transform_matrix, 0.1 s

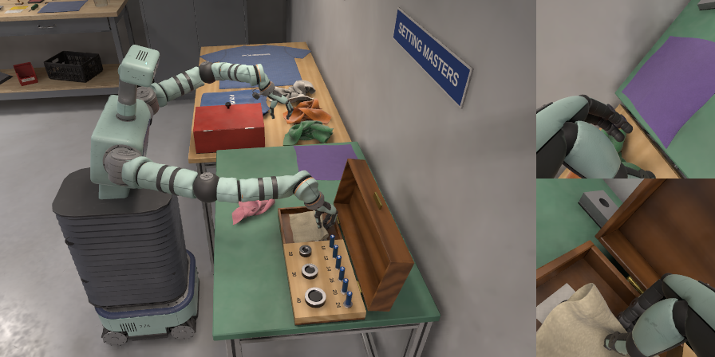R 749 -384 873, -11 0 -99, 99 0 -11, 0, tips 12 26 105, 17 39 104, 3 39 106. L 669 148 999, 0 0 -100, -99 11 0, 46, tips 13 -10 105, 18 -69 106, 3 -68 105. Base. Camera 482 -1397 1847, 7 80 -60, 100 -10 -2
right matrix: 0.003 0.994 -0.106 0.749 1.000 -0.003 0.001 -0.384 0.000 -0.106 -0.994 0.873; gripper: 0.000; thumb: 0.012 0.026 0.105; index: 0.017 0.039 0.104; middle: 0.003 0.039 0.106
left matrix: -0.107 -0.994 -0.005 0.669 -0.994 0.107 -0.004 0.148 0.005 0.004 -1.000 0.999; gripper: 0.046; thumb: 0.013 -0.010 0.105; index: 0.018 -0.069 0.106; middle: 0.003 -0.068 0.105
base: 0.000 0.000 0.000

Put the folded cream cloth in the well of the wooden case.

right matrix: 0.003 0.995 -0.104 0.750 1.000 -0.003 0.001 -0.384 0.001 -0.104 -0.995 0.872; thumb: 0.013 0.031 0.103; index: 0.017 0.044 0.105; middle: 0.003 0.047 0.106
left matrix: -0.107 -0.994 -0.005 0.669 -0.994 0.107 -0.005 0.149 0.006 0.005 -1.000 1.000; thumb: 0.013 -0.009 0.105
